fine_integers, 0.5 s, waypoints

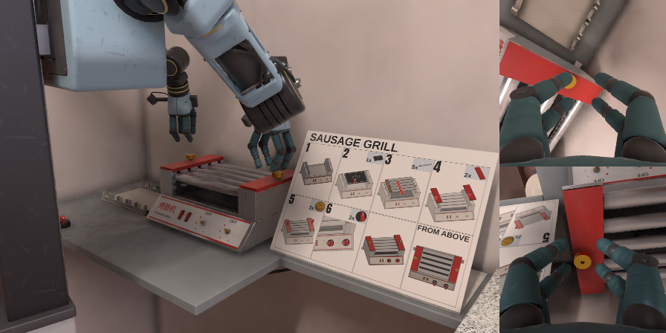R 460 67 189, 0 0 -100, -15 99 0, 33, tips 19 -25 131, 19 25 131, -19 25 131, -19 -24 131. L 393 389 224, 25 29 -92, 61 69 38, 26, tips 18 22 131, 19 -20 130, -19 -20 130, -19 20 130. Base. Camera -187 -763 445, 56 79 -24, 82 -58 -1
46005,6688,18924,2288,-31289,-52,3287,1857,-2452,13111,1857,2455,13111,-1857,2459,13114,-1857,-2415,13148,39329,38912,22413,10483,27636,5554,2589,1824,2209,13064,1857,-2001,13031,-1857,-2017,13000,-1857,2007,13002,0,0,0

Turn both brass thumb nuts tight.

46115,6650,18780,2255,-31336,-62,3314,1857,-2472,13115,1857,2405,13125,-1857,2403,13126,-1857,-2374,13125,41230,38790,20129,613,30455,1612,3248,1826,2464,13157,1857,-2486,13157,-1857,-2468,13130,-1857,2462,13132,3,-5,2
